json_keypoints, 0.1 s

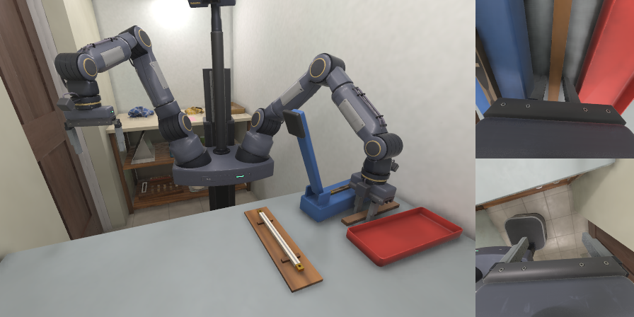R 330 -394 216, 0 0 -100, 0 -100 0, 110. L 525 388 15, 0 0 -100, 97 23 0, 33. Base. Camera 990 -86 445, -90 15 -41, 17 99 -1
{"right": {"points": [329.9, -394.3, 335.7, 329.7, -329.2, 215.8, 329.7, -459.2, 215.7]}, "left": {"points": [524.4, 388.0, 134.9, 550.6, 393.7, 15.0, 498.9, 381.6, 14.8]}, "base": [0.0, 0.0, 0.000]}

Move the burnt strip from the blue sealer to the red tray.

{"right": {"points": [329.9, -394.3, 335.7, 329.8, -329.2, 215.8, 329.8, -459.2, 215.6]}, "left": {"points": [523.9, 388.5, 149.0, 550.2, 394.2, 29.1, 498.5, 382.2, 29.0]}, "base": [0.1, -0.1, -0.001]}
